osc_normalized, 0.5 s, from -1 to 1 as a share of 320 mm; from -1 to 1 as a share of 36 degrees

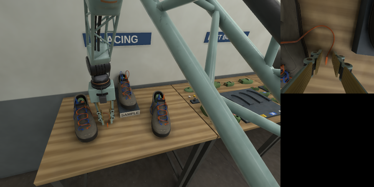R 863 197 30, 0 0 -100, -2 -100 0, 34. Camera 305 176 585, 79 -25 -56, -28 -96 3

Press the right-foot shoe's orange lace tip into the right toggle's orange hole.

[-0.003, 0.001, -0.022, 0.000, 0.000, 0.000, 0.76]
